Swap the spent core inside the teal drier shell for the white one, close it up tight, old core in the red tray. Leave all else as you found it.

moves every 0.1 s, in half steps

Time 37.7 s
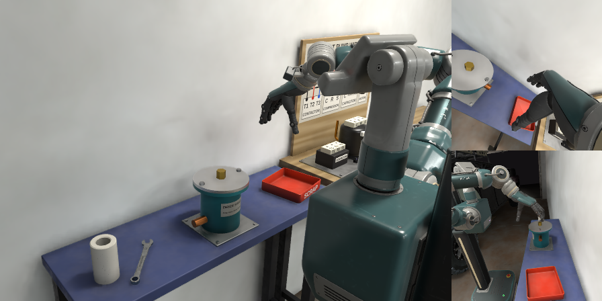C522 R540587517499600500431499572096t515488623i521606624m504606625r487607622l472604602e638540482

R501500496
R501494496
R500482498e502488502
R498466498e502470502
R499452496e502456500
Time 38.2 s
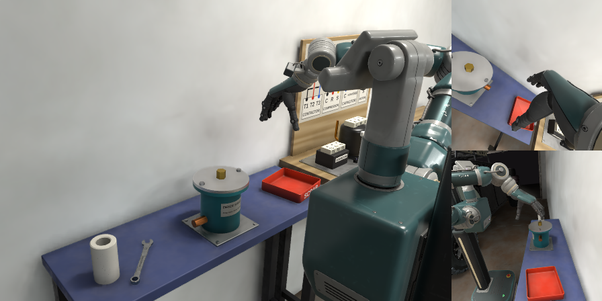C522 R540583517499600500431500572096t515488623i521606624m504606625r487607622l472604602e638537482

R499444496e502454498
R500446498e502458500
R500454498e504460502
R500456498e504460502
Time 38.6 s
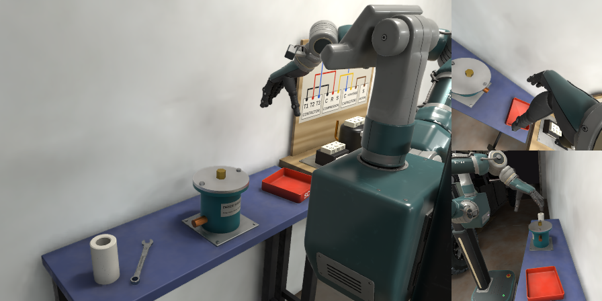C522 R540573517499600500431500572096t515488623i521606624m504606625r487607622l472604602e638528482

R501454496e502458502
R501452496e502458500
R499454496e502460502
R498460498e502462502
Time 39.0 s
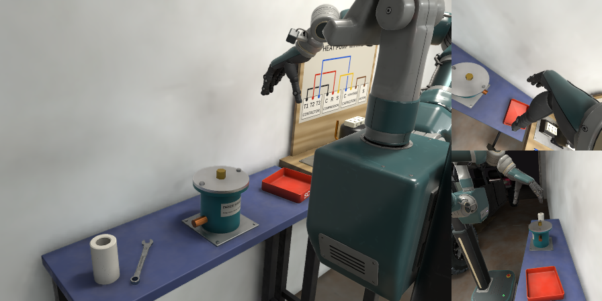C522 R540564517499600500431500572096t515488623i521606624m504606625r487607622l472604602e638519481

R500472498e503466504
hold
R501496496
hold
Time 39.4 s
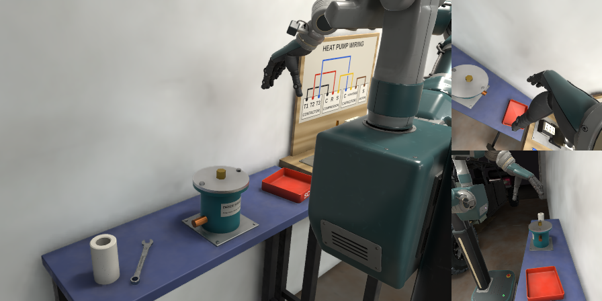C522 R540561517499600500431500572096t515488623i521606624m504606625r487607622l472604602e638514482

hold
hold
hold
Ri499500500m500491500r500498500
Ri497500500m500470494r500475500l501490505
